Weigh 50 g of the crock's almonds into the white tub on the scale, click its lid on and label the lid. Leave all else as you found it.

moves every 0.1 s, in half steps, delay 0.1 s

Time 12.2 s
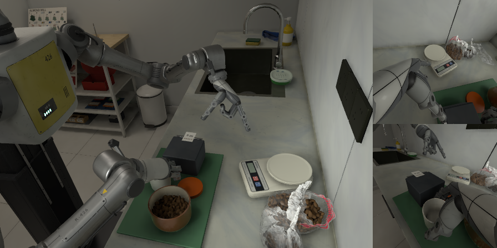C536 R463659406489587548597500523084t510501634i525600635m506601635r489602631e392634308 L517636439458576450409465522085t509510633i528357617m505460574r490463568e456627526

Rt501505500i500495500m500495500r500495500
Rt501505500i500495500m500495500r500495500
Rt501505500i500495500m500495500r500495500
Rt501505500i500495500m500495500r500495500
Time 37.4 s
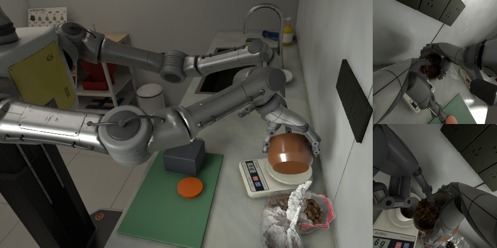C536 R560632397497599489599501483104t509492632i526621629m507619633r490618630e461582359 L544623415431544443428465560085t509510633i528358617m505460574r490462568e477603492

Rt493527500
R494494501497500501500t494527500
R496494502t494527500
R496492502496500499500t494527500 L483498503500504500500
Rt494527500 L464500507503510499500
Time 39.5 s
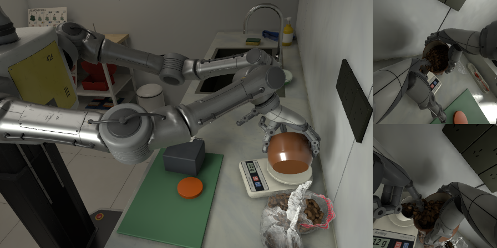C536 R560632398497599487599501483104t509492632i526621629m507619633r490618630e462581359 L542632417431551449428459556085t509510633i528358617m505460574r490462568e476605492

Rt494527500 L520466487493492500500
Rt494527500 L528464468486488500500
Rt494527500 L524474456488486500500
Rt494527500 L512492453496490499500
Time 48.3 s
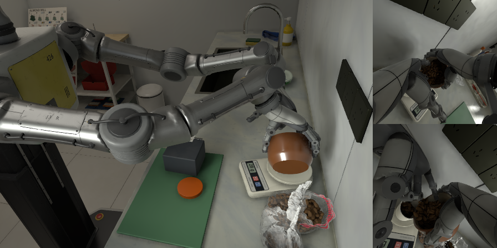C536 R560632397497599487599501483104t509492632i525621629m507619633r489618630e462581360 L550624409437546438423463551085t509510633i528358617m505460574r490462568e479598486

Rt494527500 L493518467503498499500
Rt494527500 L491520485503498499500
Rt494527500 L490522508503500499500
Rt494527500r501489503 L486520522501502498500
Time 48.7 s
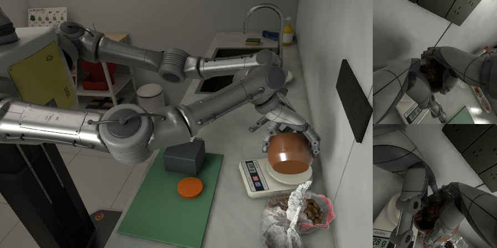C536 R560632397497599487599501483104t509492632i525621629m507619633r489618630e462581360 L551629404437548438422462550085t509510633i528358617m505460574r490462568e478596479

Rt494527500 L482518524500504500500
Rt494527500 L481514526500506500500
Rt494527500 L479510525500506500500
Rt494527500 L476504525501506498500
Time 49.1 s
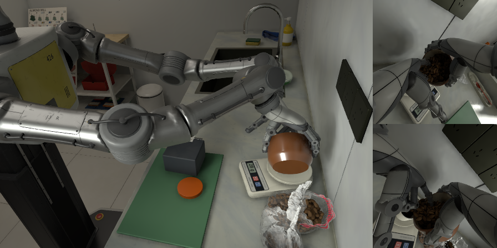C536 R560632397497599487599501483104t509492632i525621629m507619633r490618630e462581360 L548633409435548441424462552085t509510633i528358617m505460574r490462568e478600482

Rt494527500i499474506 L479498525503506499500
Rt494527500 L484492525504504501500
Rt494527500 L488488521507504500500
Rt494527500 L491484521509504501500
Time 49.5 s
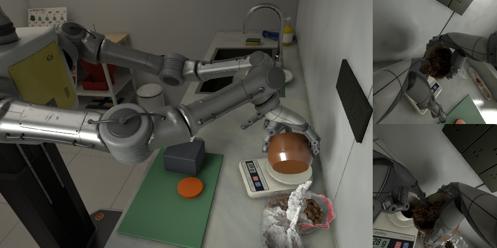C536 R560632397497599487599501483104t509492632i526621629m507619633r490618630e462581359 L545633414434550444425461554085t509510633i528358617m505460574r490462568e477604488

Rt494527500 L491478518507502500500
Rt494527500 L488470511498502499500
Rt494527500 L488464504490504501500
Rt494527500 L489464498484502502500
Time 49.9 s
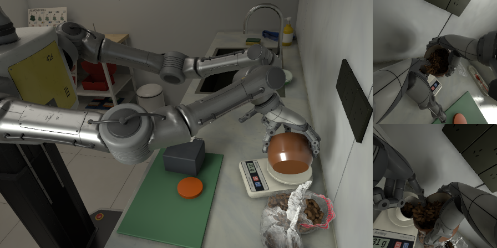C536 R560632397497599487599501483104t509492632i526621629m507619633r490618630e462581360 L544629417433551446426460555085t509510633i528358617m505460574r490462568e477603491

Rt494527500 L492466490482500502500
Rt494527500 L492478490484500502500
Rt494527500 L493488496
Rt494527500
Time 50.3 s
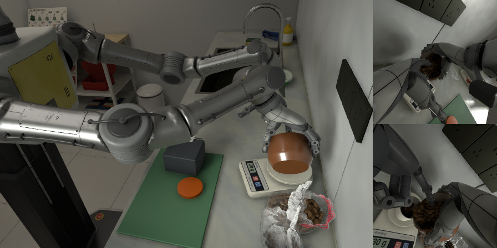C536 R560632397497599487599501483104t509492632i526621629m507619633r490618630e462581360 L544623416432544442427465559085t509510633i528358617m505460574r490462568e477604492

Rt494527500 L496496499
Rt494527500
Rt494527500
Rt494527500
Rt494527500 L490496501500502500500
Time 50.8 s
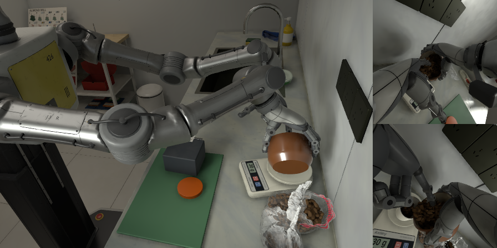C536 R560632397497599487599501483104t509492632i526621629m507619633r490618630e462581360 L544623416432544441427465559085t509510633i528358617m505460574r490462568e477604492

Rt494527500 L472498503503508499500
Rt494527500 L457500500506514499500
Rt494527500 L457506489508514498500
Rt494527500 L464512474508510498500
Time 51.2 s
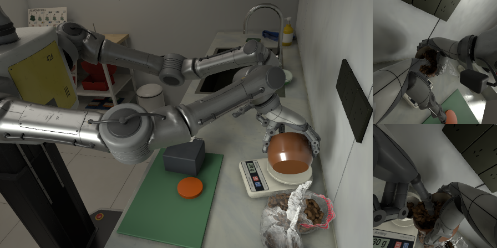C536 R560632397497599487599501483104t509492632i526621629m507619633r490618630e462581360 L538624416428546447431464563085t509510633i528358617m505460574r490462568e476606493

Rt494527500 L475518469507506500500
Rt494527500 L486522474
Rt494527500 L497522493
Rt494527500 L505522511501498498500
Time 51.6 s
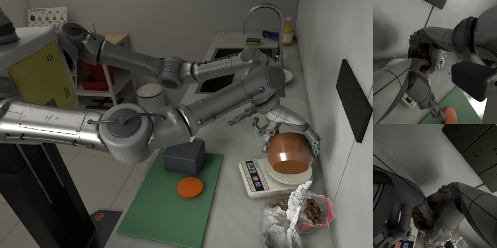C536 R560632397497599487599501483104t509492632i526621629m507619633r490618630e462581360 L534628410426548452434462564085t509510633i528358617m505460574r490462568e475608490

Rt494527500 L511520517501496498500
Rt494527500 L515518514500494500500
Rt494527500 L518512512500492500500
Rt494527500 L518504512501492498500
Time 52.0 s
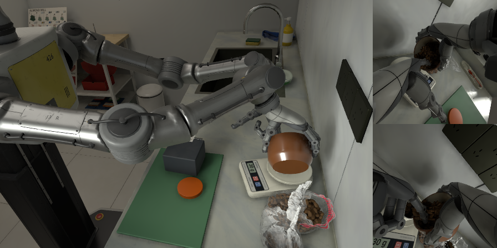C536 R560632398497599487599501483104t509492632i526621629m507619633r490618630e462581360 L538633413428548450432461562085t509510633i528358617m505460574r490462568e475608490

Rt494527500 L515496514506492499500
Rt494527500 L510490518508494498500
Rt494527500 L507482519509496497500
Rt494527500 L506478513508498498500
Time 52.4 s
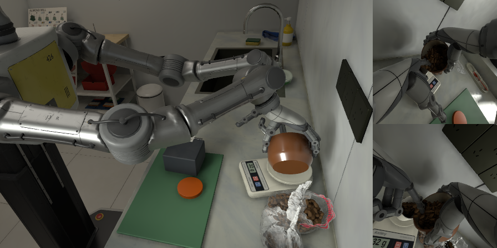C536 R560632397497599487599501483104t509492632i526621629m507619633r490618630e462581360 L542633417431551448428460557085t509510633i528358617m505460574r490462568e476606490

Rt494527500 L509474501503496499500
Rt494527500 L515470491496492499500
Rt494527500 L524466475488488500500
Rt494527500 L527468458486486500500
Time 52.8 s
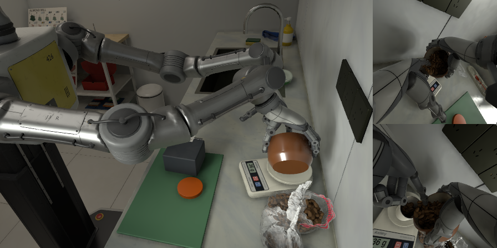C536 R560632397497599487599501483104t509492632i526621629m507619633r490618630e462581360 L546627416433551445426460554085t509510633i528358617m505460574r490462568e477602490

Rt494527500 L517484452490490501500
Rt494527500 L506502454497494501500
Rt494527500 L498514460503496499500
Rt494527500 L492520473506496499500
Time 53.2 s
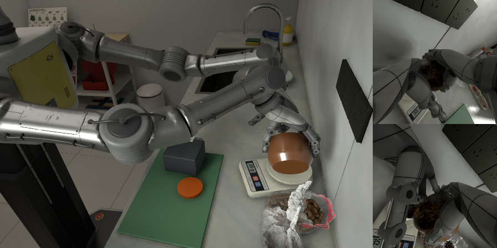C536 R560632397497599487599501483104t509492632i526621629m507619633r490618630e462581360 L551626406436547439423462551085t509510633i528358617m505460574r490462568e479596481

Rt494527500 L489520495504498498500
Rt494527500 L487520513501502498500
Rt494527500 L485518523
Rt494527500 L481516526500504500500
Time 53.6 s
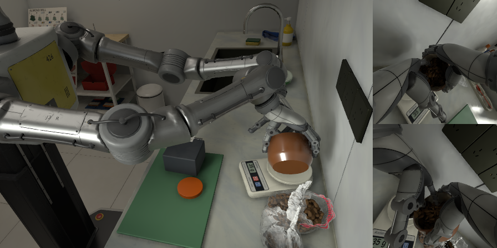C536 R560632397497599487599501483104t509492632i526621629m507619633r490618630e462581359 L550631405437548440423462550085t509510633i528358617m505460574r490462568e478597479

Rt494527500 L479512525500506500500
Rt494527500 L479506525500508500500e501496513
Rt494527500 L479500525500506500500e503496517
Rt494527500 L482496527503506499500e501494513
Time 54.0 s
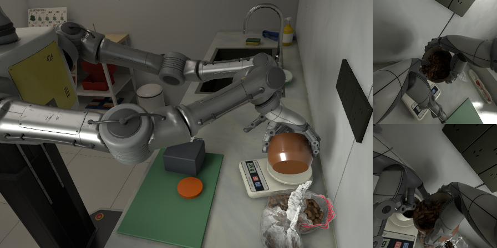C536 R560632397497599487599501483104t509492632i526621629m507619633r490618630e462582359 L547634411434549443425462554085t509510633i528358617m505460574r490462568e477601484

Rt495527500 L486492524507504500500
Rt495527500 L488486521509502501500
Rt495527500 L490480519507502500500
Rt495527500 L489474517503504499500
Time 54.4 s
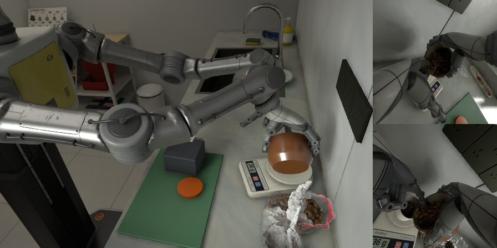C536 R560632397497599487599501483104t509492632i526621629m507619633r490618630e462581360 L545632416433551446426459553085t509510633i528358617m505460574r490462568e477602489

Rt495527500 L488468507496504499500
Rt495527500 L488462500487502501500
Rt495527500 L490464493482502502500
Rt495527500 L492472490482500502500
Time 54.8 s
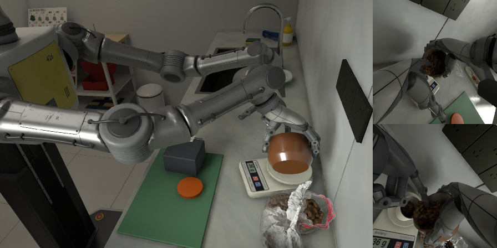C536 R560632397497599487599501483104t509492632i526621629m507619633r490618630e462581360 L544626417432548445427462557085t509510633i528358617m505460574r490462568e477602492

Rt495527500 L493484493
Rt495527500
Rt495527500
Rt495527500 L496496499
Rt495527500
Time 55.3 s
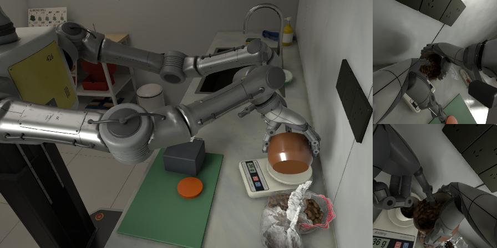C536 R560632397497599487599501483104t509492632i526621629m507619633r490618630e462581360 L544623416431544442427465559085t509510633i528358617m505460574r490462568e477603492

Rt495527500 L495498497
Rt495527500 L492508483
Rt495527500 L489516469503500499500
Rt495527500 L489520459
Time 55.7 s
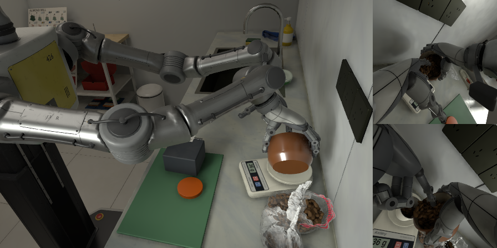C536 R560632398497599487599501483104t509492632i526621629m507619633r490618630e462581360 L544624414431544442427465559085t509510633i528358617m505460574r490462568e477603491

Rt495527500 L489518459503500499500
Rt495527500 L490516475506500499500
Rt495527500 L493516493508500498500
Rt495527500 L496514509508500498500
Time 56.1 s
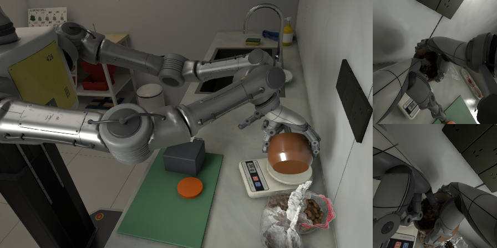C536 R560632397497599487599501483104t509492632i526621629m507619633r490618630e462581360 L542629406431546444428463558085t509510633i528358617m505460574r490462568e477603485

Rt495527500 L498512521510500499500
Rt495527500 L500510526510500499500
Rt495527500 L500506526508500498500
Rt495527500 L496502524506500499500
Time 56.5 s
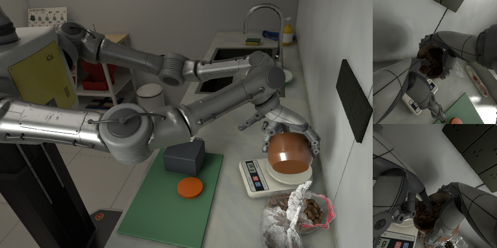C536 R560632397497599487599501483104t509492632i526621629m507619633r490618630e462581360 L543632410431550447428460556085t509510633i528358617m505460574r490462568e477603486

Rt495527500 L496498521504500498500
Rt495527500 L497496519
Rt495527500 L500492519
Rt495527500 L498484518
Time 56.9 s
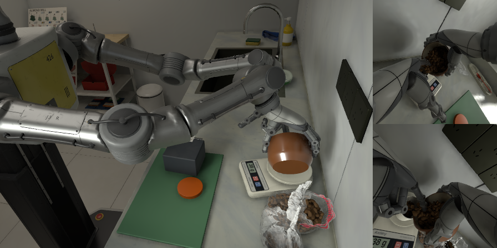C536 R560632397497599487599501483104t509492632i526621629m507619633r490618630e462581360 L544633415432552449427459555085t509510633i528358617m505460574r490462568e477603489

Rt495527500 L496476514497500501500
Rt495527500 L495468504492500502500
Rt495527500 L493462496484500502500
Rt495527500 L494464491482500502500
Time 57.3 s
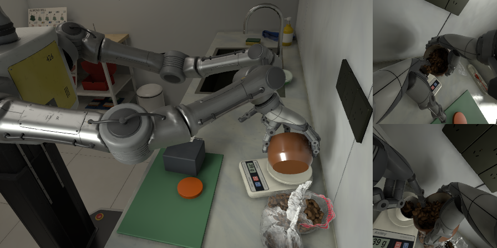C536 R560632397497599487599501483104t509492632i526621629m507619633r490618630e462581360 L544629417432550447427460556085t509510633i528358617m505460574r490462568e477603491

Rt495527500 L494472491484500502500
Rt495527500r500489502 L493484496490500501500
Rt495527500 L494494498
Rt495527500
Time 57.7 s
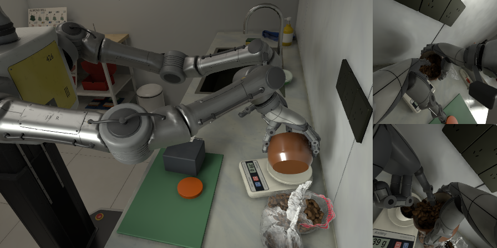C536 R560632397497599487599501483104t509492632i526621629m507619633r490618630e462581360 L544623416431544442428465560085t509510633i528358617m505460574r490462568e477603491

Rt495527500r500486503
Rt495527500r500485504 L490496501502502501500
Rt495527500 L474496502504508501500
Rt495527500 L458498501506512499500
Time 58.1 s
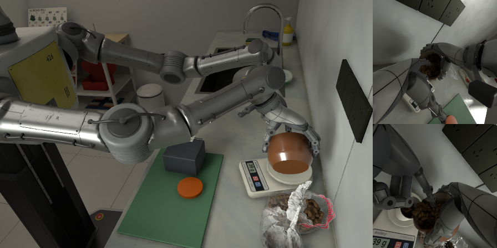C536 R560632397497599487599501483104t509492632i525621629m507619633r489618630e462581360 L543623416430544443429465560085t509510633i528358617m505460574r490462568e477603491

Rt495527500r501489503 L455506492506512499500
Rt495527500 L461512479506510499500
Rt495527500 L473516468506506499500
Rt495527500 L483518467506504499500
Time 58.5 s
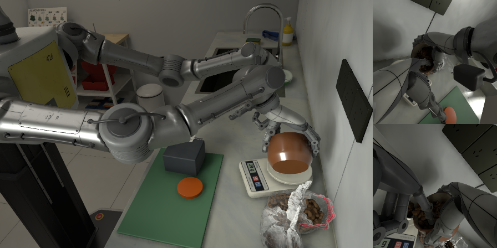C536 R560632398497599487599501483104t509492632i526621629m507619633r490618630e462581360 L535625413427547451433463564085t509510633i528358617m505460574r490462568e475607492

Rt495527500 L494522484
Rt495527500 L501522503503498499500
Rt495527500 L506520513500496500500
Rt495527500 L511518517500494500500
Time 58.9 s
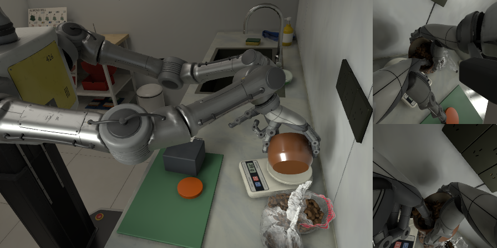C536 R560632397497599487599501483104t509492632i526621629m507619633r490618630e462581360 L535630411427548452433461563085t509510633i528358617m505460574r490462568e475608489

Rt495527500 L516516513500492500500
Rt495527500 L518510512501492498500
Rt495527500 L517502514503494499500
Rt495527500 L513494516506494499500
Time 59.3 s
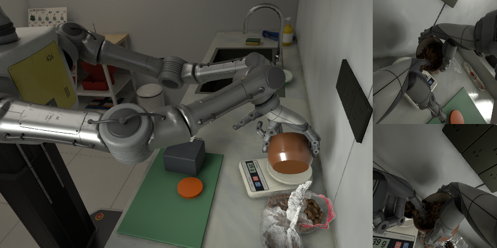C536 R560632397497599487599501483104t509492632i526621629m507619633r490618630e462581360 L539634414429548448430461560085t509510633i528358617m505460574r490462568e475608490

Rt495527500 L508490517508496498500
Rt495527500 L503486517508498498500
Rt495527500 L505480515506498499500
Rt495527500 L506472509503498499500
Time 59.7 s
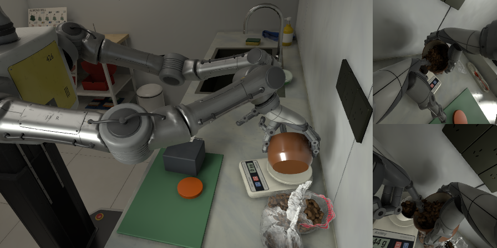C536 R560632397497599487599501483104t509492632i526621629m507619633r490618630e462581360 L542632417431551449428458556085t509510633i528358617m505460574r490462568e476605490

Rt495527500 L503466499494498498500
Rt495527500 L497464493486498500500
Rt495527500 L494468491482498502500
Rt495527500 L494472491484498502500
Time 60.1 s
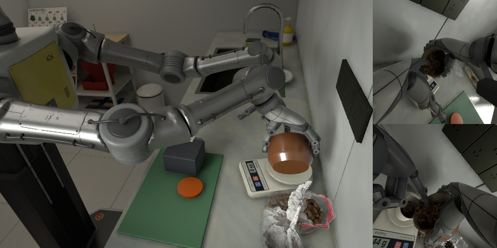C536 R560632397497599487599501483104t509492632i526621629m507619633r490618630e462581360 L544625417431548445428462557085t509510633i528358617m505460574r490462568e477603491

Rt495527500 L494484494490500501500
Rt495527500 L495492497
Rt495527500
Rt495527500
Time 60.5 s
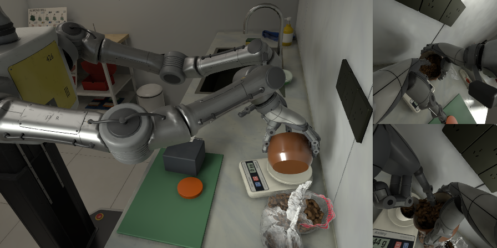C536 R560632397497599487599501483104t509492632i526621629m507619633r490618630e462581360 L544623416431544442428465560085t509510633i528358617m505460574r490462568e477603491

Rt495527500 L498498499500498500500
Rt495527500 L512498489503492499500
Rt495527500 L525500476506488499500
Rt495527500 L526506464507488500500
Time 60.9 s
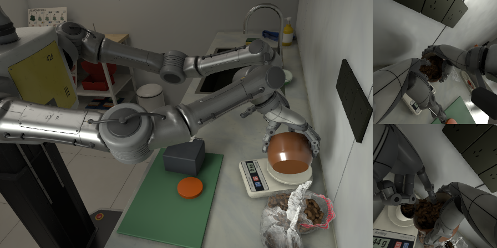C536 R560632398497599487599501483104t509492632i526621629m507619633r490618630e462581360 L546623414433544440426464556085t509510633i528358617m505460574r490462568e477602490

Rt495527500 L519510457507488500500
Rt495527500 L506514458506492499500
Rt495527500 L498518467506496499500
Rt495527500 L492522487
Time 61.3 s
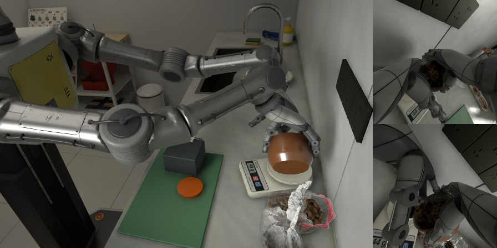C536 R560632397497599487599501483104t509492632i526621629m507619633r490618630e462581360 L551626405437547438423462550085t509510633i528358617m505460574r490462568e479596481

Rt495527500 L489520510501500498500
Rt495527500 L486518522501502498500
Rt495527500 L484516525501504498500
Rt495527500 L479514525500506500500
